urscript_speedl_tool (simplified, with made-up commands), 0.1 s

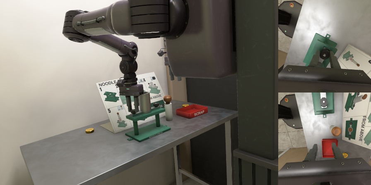R 181 174 1142, 0 100 0, -58 0 82, 44. L -59 278 984, -1 100 -1, -84 0 54, 30. Base. Camera 421, -2 20 98, 99 11 0

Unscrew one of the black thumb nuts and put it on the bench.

right: speedl(in_tool([0.000, 0.000, 0.000, 0.00, 0.00, 0.00]), a=5)
right: rq_move(152)
left: speedl(in_tool([0.004, 0.001, -0.001, 0.01, 0.00, -2.05]), a=5)
left: rq_move(220)
set_base([0.000, 0.000, 0.00])
